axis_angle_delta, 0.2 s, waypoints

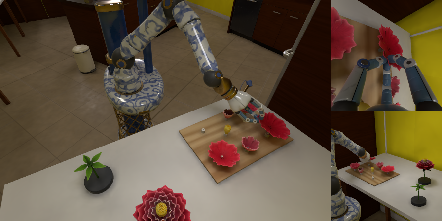R 553 444 94, 54 60 -58, 84 -36 41, 0, tips 0 -7 145, 9 5 146, -5 3 146. Base. Camera 902 -59 619, -69 22 -69, 33 94 -3

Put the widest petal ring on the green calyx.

position: -0.1 -0.6 1.0; rotation: 0.06 -0.03 -1.00 0.2; thumb: 0.0 0.9 -0.5; index: -1.3 -0.7 -0.8; middle: 1.2 -0.6 -0.8
base: 0.0 0.0 0.0
